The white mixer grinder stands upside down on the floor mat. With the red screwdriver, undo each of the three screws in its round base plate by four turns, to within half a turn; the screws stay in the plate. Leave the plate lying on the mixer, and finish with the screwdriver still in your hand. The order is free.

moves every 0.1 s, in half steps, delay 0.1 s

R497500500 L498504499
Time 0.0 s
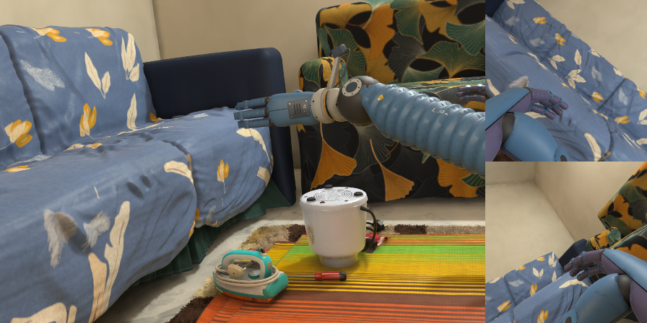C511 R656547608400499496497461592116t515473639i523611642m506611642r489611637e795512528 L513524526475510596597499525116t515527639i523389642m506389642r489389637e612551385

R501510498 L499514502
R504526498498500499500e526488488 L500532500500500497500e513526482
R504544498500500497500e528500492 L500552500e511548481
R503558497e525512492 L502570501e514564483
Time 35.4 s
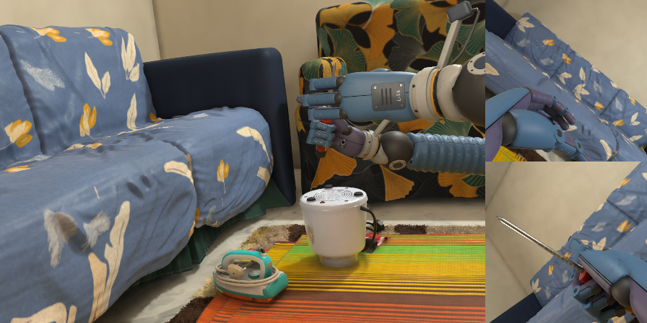C511 R531538513440485422429464561000t560616587i522536559m505535555r488534556e695577553 L535515442483508598598505517050t515491644i523426642m506426642r489425637e626536295

R526496596555502513500 L507504385500478500500e669462471
R526496596556502511500 L505506383502478501500e672462484
R526496596556502511500r500502498 L506506382502480501500
R526496593558502513500t504499501r500502498 L508504380500478500500
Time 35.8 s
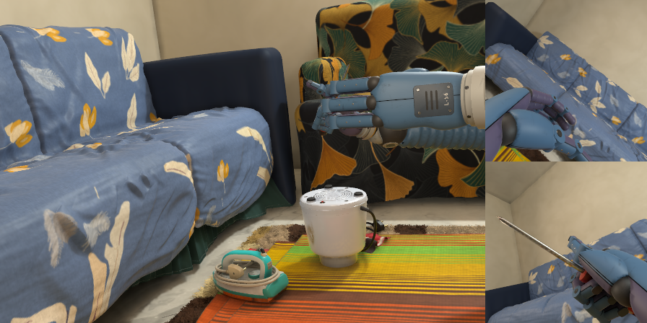C511 R537538533438513422434438542000t560616587i522536558m505535553r488534553e700565577 L535515417469508595595506531050t515491644i523426642m506426642r489425637e651529288

R526498593558502513500t507497502 L508504389500478500500
R526496596556502511500t509496502r500502498e555422584 L507502409503482500500
R527498594556502511500t508496502e558424574 L503504434503488500500
R527500592556502511500r500502498 L500504466
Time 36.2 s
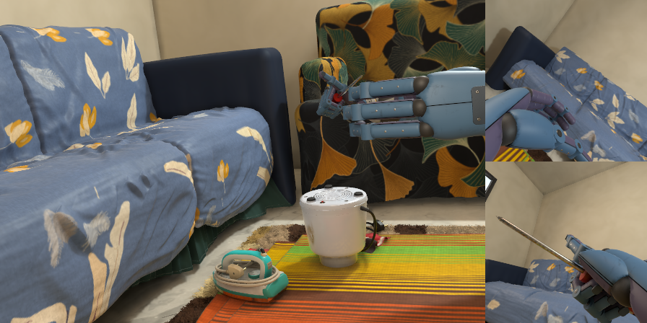C511 R543538553435538434441421513000t567613589i522536558m505535553r489534552e706552594 L536515394456508589590506544050t515491644i523426642m506426642r489425637e674523288

R527498592556502511500
R527498592556502511500
R527500592556502511500r499502498
R527500592556502511500e567434539
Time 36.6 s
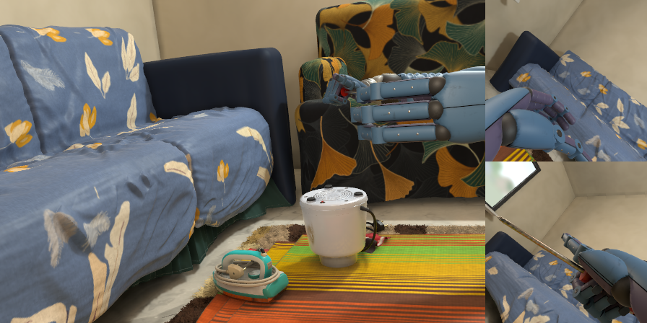C511 R549538572430556455448417480000t573610590i522536558m505535553r489534552e713540605 L536515389454508588589506546050t515491644i523426642m506426642r489425637e677523289

R527502592556502511500e568438532 L497504500
R527504592556502511500r500502498e569436530
R527502592556502511500
R527504592556504511500
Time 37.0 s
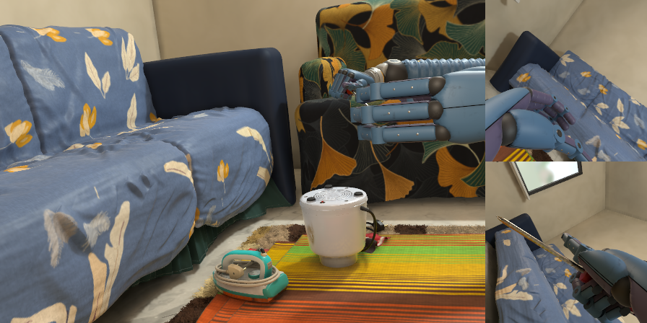C511 R555538592424563481454428448000t573610590i522536558m505535553r488534551e720532610 L536515389454508588589506546050t515491644i523426642m506426642r489425637e677523288

R527506592556504511500
R527512586556504511500r500502498
R523524575556504511500e568474495
R515552553556504511500e562494480
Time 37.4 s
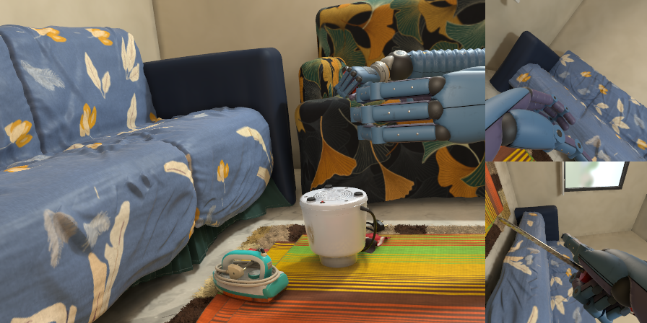C511 R561538612419558508458452423000t573610590i522536558m505535553r488534551e727525613 L536515389454508588589506546050t515491644i523426642m506426642r489425637e677523289

R509578529556504511500e559508471
R504592511556504511500
R503602500552504510500
R501584498542504510500
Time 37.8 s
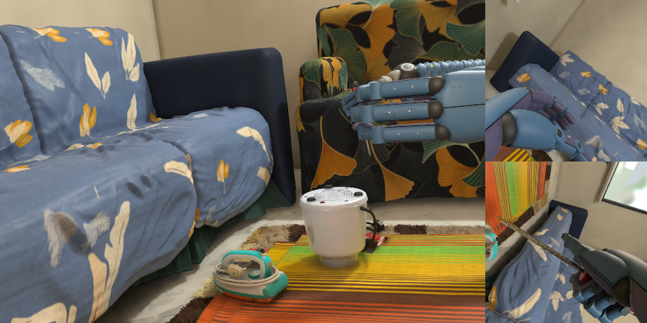C511 R563551620415543531459484410000t573610590i522536558m506535553r489534551e730532606 L536515389454508588589506546050t515491644i523426642m506426642r489425637e677523289

R503564500532502506500
R500534503
R500514503
R500506503500502500500
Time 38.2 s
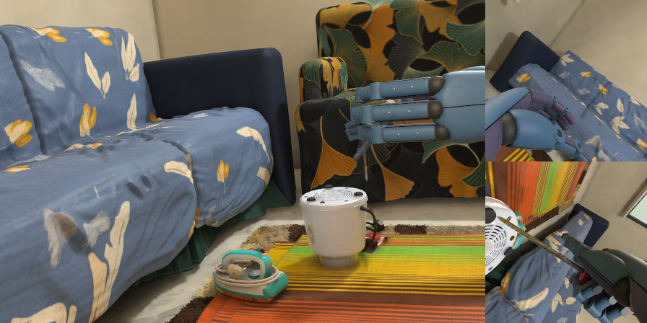C511 R563563620413530540459503409000t573610590i522536558m506535553r489534551e732540599 L536515389454508588589506546050t515491644i523426642m506426642r489425637e677523289

hold
hold
hold
hold
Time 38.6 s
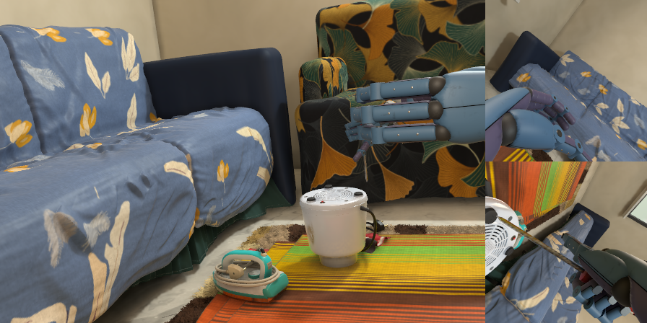C511 R563563620414529541458503409000t573610590i522536558m506535553r489534551e732540599 L536515389454508588589506546050t515491644i523426642m506426642r489425637e677523289

R500504506 L497506500
R500506506
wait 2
R500504503
hold
Re537458521
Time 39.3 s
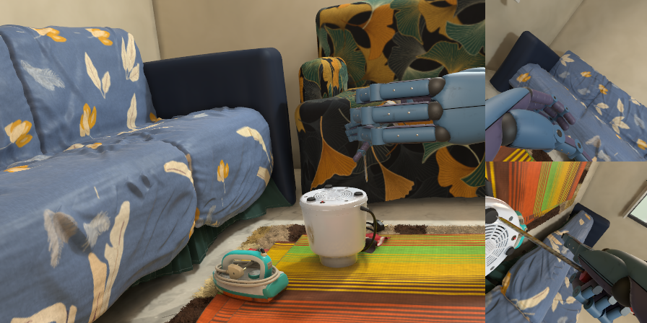C511 R563563620414529541458503409000t573610590i522536558m506535553r489534551e732540598 L536515389454508588589506546050t515491644i523426642m506426642r489425637e677523289

Re537434542
Re537418552
Re534418550
Re532420546
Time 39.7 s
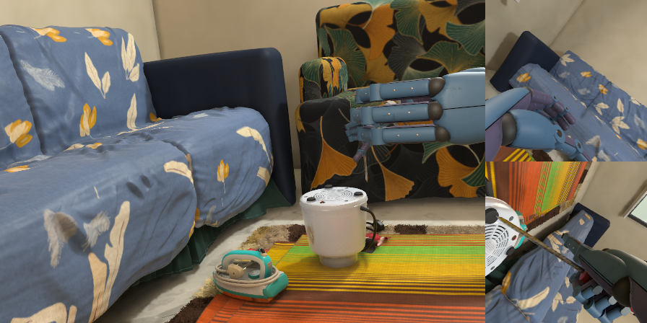C511 R563563620414529541458503409000t573610590i522536558m506535553r489534551e732533605 L536515389454508588589506546050t515491644i523426642m506426642r489425637e677523289

Re531426540
Re531430534
Re529434530
Re529438528
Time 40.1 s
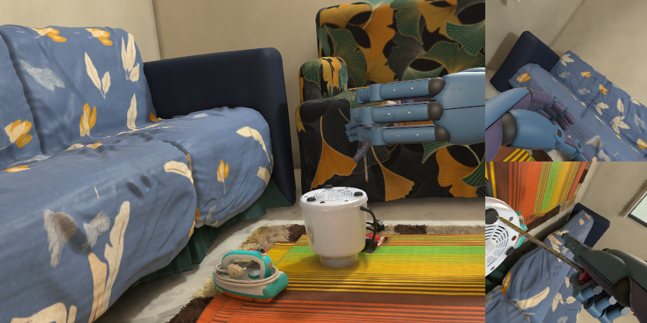C511 R563563620414529541458503409000t573610590i522536558m506535553r489534551e731523612 L536515389454508588589506546050t515491644i523426642m506426642r489425637e677523289

Re530444523
Re530448520
Re530448518
R497506503e530452515
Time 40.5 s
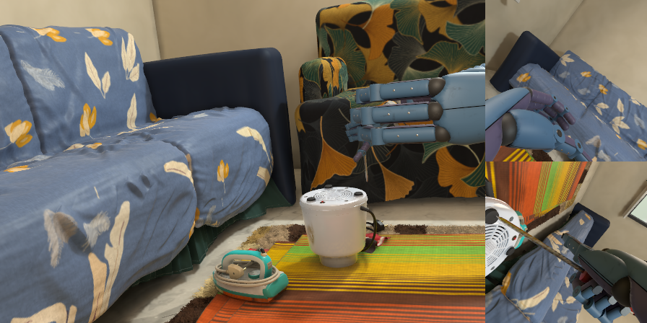C511 R564563620414529541458503409000t573610590i522536558m506535553r489534551e730517617 L536515389454508588589506546050t515491644i523426642m506426642r489425637e677523289

Re531454513
R497506503498500499500e532456512
Re531458510
Re532458509
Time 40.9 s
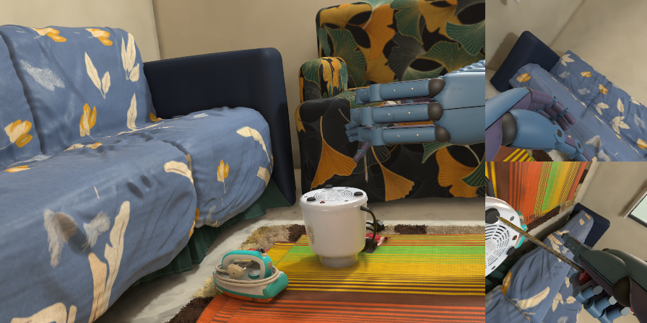C511 R564563620414530541458503409000t573610590i522536558m506535553r489534551e729512620 L536515389454508588589506546050t515491644i523426642m506426642r489425637e677523289

R499506502500502500500e534464506
R505504507497520503500e553494485
R515504516496542505500
R518504518497562503500
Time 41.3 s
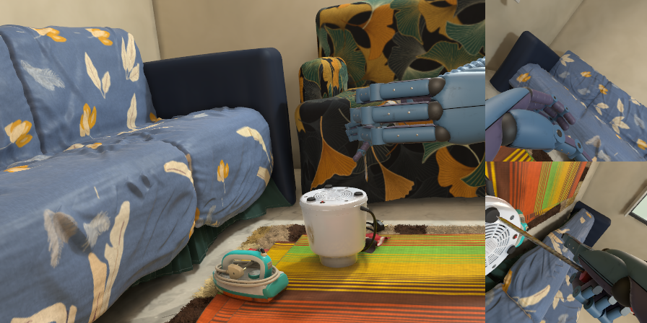C511 R564563621416529545453502412000t573610590i522536558m506535553r489534551e729510621 L536515389454508588589506546050t515491644i523426642m506426642r489425637e677523289

R514504515500576503500
R509508505502584501500
R507510498500584500500e491628403
R507508492500582500500e462626399 L497504500
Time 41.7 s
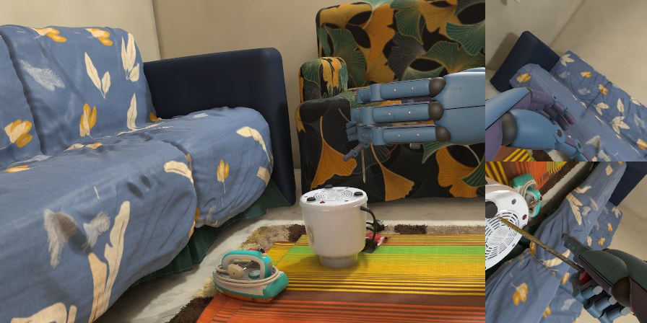C511 R568563625446528580417501444000t573610590i522536558m506535553r489534551e731531607 L536515389454508588589506546050t515491644i523426642m506426642r489425637e678523289

R503508487501584498500e431606415
R501510480501586498500e401572450
R498506475502588501500e379546473
R498510469502588501500e370554449
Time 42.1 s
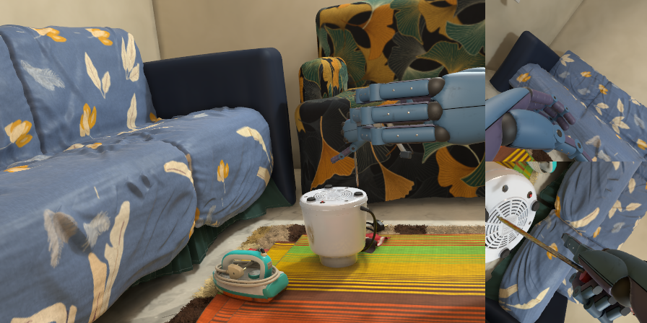C511 R572564624500528596400501499000t573610590i522536558m506535553r489534551e713554590 L536515389454508588589506546050t515491644i523426642m506426642r489425637e677523289

R495508466502588501500e365562418 L499504502
R494510461500592500500e355556402
R492508457501600498500e344536406
R494516458501594498500e363526401
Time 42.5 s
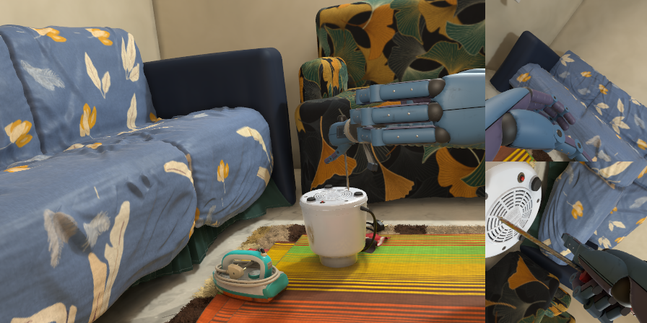C511 R575566616556528578419501558000t573610590i522536558m506535553r489534551e682567574 L536515389454508588589506546050t515491644i523426642m506426642r489425637e678523289

R498530469502574501500e398532379
R501538480500550500500e440530388
R502524491501526498500e478516439
R499508502e506504490
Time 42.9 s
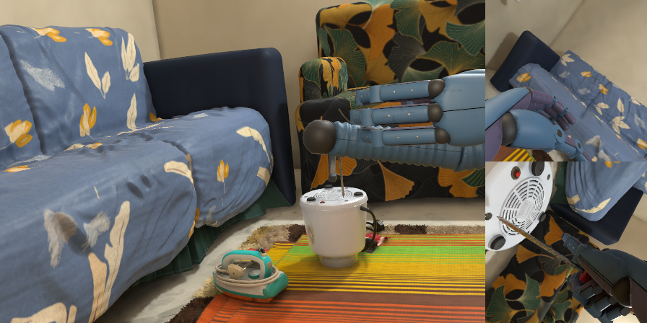C511 R577570607588528538460501592000t573610590i522536558m506535553r489534551e656573549 L536515389454508588589506546050t515491644i523426642m506426642r489425637e678523289

hold
hold
hold
R504508501499500502500
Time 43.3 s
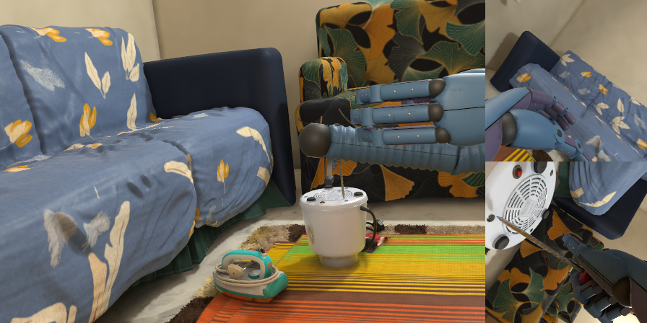C511 R577570606590527536463501593000t573610590i522536558m506535553r489534551e654573547 L536515389454508588589506546050t515491644i523426642m506426642r489425637e678523289

R511510502
R509514502
R500514503
R496514502
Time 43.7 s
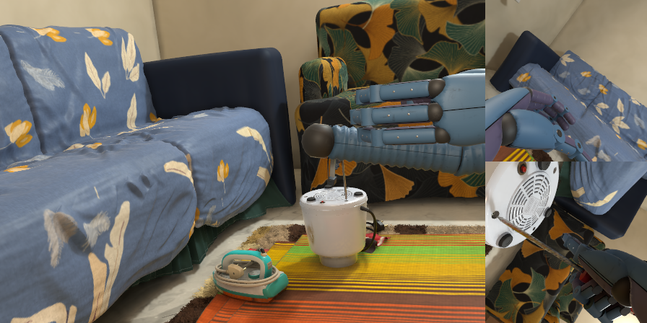C511 R579572606589527535463501593000t573610590i522536558m506535553r489534551e656574547 L536515389454508588589506546050t515491644i523426642m506426642r489425637e678523289

R497512503
R497512503
R497512503
R497512500
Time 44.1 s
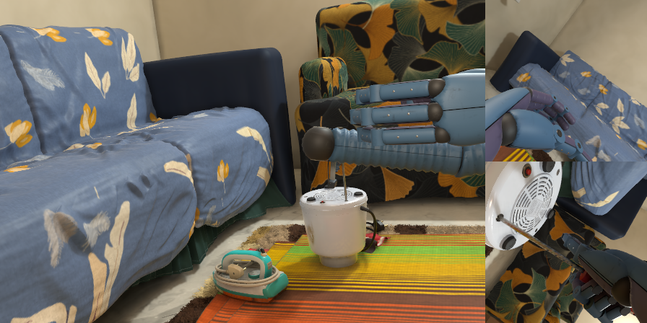C511 R579573606589527535463501593000t573610590i522536557m505535553r488534551e656574546 L536515389454508588589506546050t515491644i523426642m506426642r489425637e678523289

R499514502500498500500
R498514506501488498500r500502498
R497514513500476497500
R493512518501462496500t496502499e570518502
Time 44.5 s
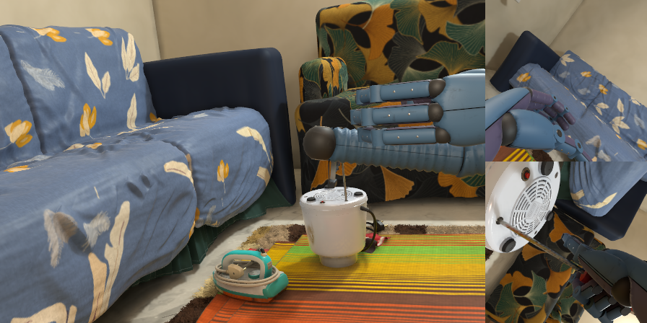C511 R578574607588529538460500592000t573610590i522536557m505535553r488534551e658574546 L536515389454508588589506546050t515491644i523426642m506426642r489425637e678523289

R490512521501452496500t495503499r500502498e585520499
R490512521502448494500t494503499i500503500
R489512522504446495500t494502499
R486512520504446495500t496502499
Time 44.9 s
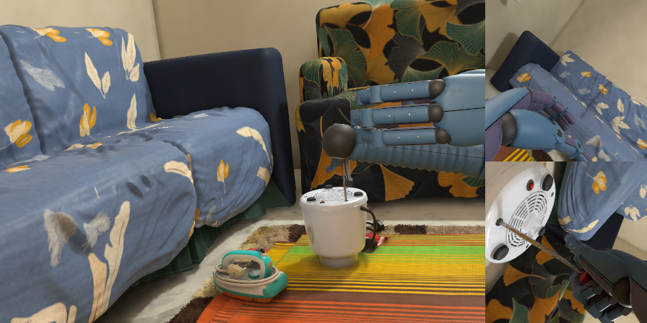C511 R576574612571530563434500575000t568613590i522536557m505535553r488534550e670577546 L536515389454508588589506546050t515491644i523426642m506426642r489425637e678523289

R484512518504446495500t496501499
R483512517504446495500t497501499
R483512514504446498500e601472576
R481512513504446498500r500502498e600464583
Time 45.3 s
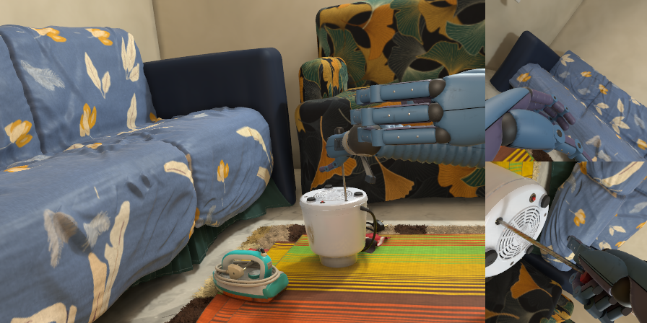C511 R571574617542530586410500544000t562615588i522536557m505535552r488534550e687576556 L536515389454508588589506546050t515491644i523426642m506426642r489425637e677523289

R480512512504446498500t499500500e597454586
R478512510504446498500e593446588
R478512507504446498500e589438592
R478512505504444501500r499502498e584430596
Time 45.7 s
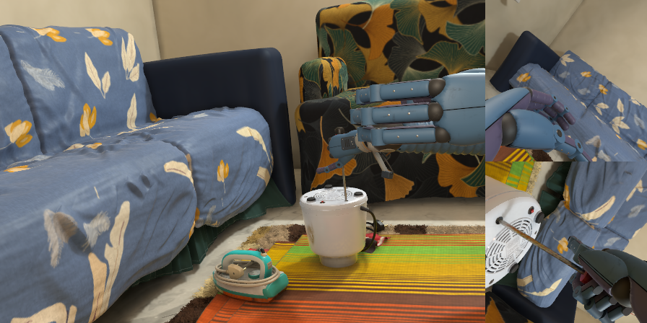C511 R565574619508529595400500508000t560615588i522536557m505535552r489534549e702568571 L536515389454508588589506546050t515491644i523426642m506426642r489425637e677523289

R477512502504444501500
R476512500504444501500
R476514498503444500500t500501500r500502498
R477514496503444500500
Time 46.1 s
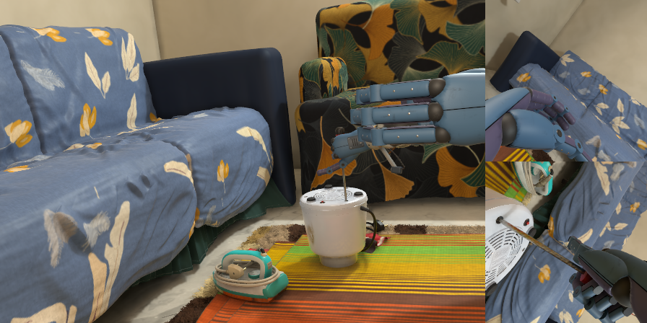C511 R558574619471529591405500470000t560615588i522536557m505535552r488534549e713555589 L536515389454508588589506546050t515491644i523426642m506426642r489425637e677523289

R478514495503444503500
R480514493503444503500r500502498
R479516490503444503500
R479516487503444503500
